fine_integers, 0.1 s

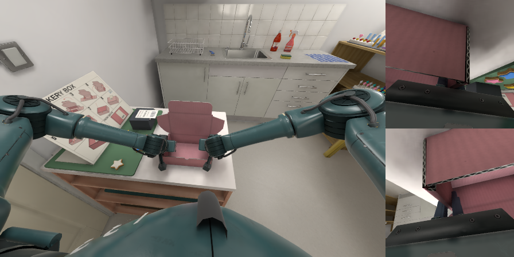R 513 -38 45, 64 1 -77, 0 100 2, 11. L 503 171 27, 61 0 -79, 0 100 0, 9. Base. Head 6 43. Camera 110 9 531, 72 7 -69, 10 -100 0
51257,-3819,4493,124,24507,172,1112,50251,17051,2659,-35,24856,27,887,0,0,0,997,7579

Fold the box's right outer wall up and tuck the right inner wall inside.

51100,-4016,2760,25,24740,-113,839,50339,16751,2820,54,24694,-141,652,-2,10,-1,990,7575
